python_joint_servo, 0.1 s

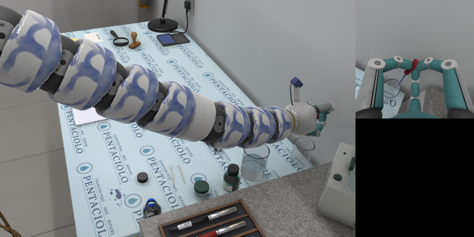R joints -60 14 19 1 -2 8 122, 931 176 198, 87 45 -22, 45 -89 -6, 4, tips 0 -14 131, 7 5 131, -5 5 131. Torso joints 801. Camera 484 -491 723, 7 79 -62, 100 -8 0
arm.servo_j([-1.043, 0.242, 0.324, 0.016, -0.030, 0.145, 2.131])
arm.gripper.move(0.004)
arm.move_thumb(0.000, -0.014, 0.131)
arm.move_index(0.007, 0.005, 0.131)
arm.move_middle(-0.005, 0.005, 0.131)
torso.move(0.801)

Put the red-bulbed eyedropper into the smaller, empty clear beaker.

arm.servo_j([-0.951, 0.278, 0.282, -0.022, -0.085, 0.163, 2.076])
arm.gripper.move(0.000)
arm.move_thumb(0.000, -0.009, 0.128)
arm.move_index(0.003, 0.001, 0.127)
arm.move_middle(-0.001, 0.000, 0.127)
